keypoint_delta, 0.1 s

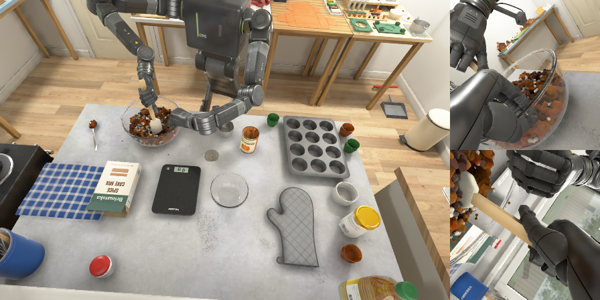R -324 650 650, -54 30 -78, 84 21 -50, 0, tips 63 99 76, 23 45 60, 6 45 54, -12 42 47, -28 38 44. L -178 762 675, -34 91 25, 74 42 -53, 0, tips 17 -40 123, 21 -54 126, 4 -50 125, -13 -47 122, -27 -51 109. Base. Camera 865, 3 82 57, 100 -4 0

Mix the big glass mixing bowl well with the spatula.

R479455526502497497502497497t502497503i500500497m500502500r500502500l500502499 L501499499500500500500500500t496467481i499522489m501513492r501504498l500500500 B500500500
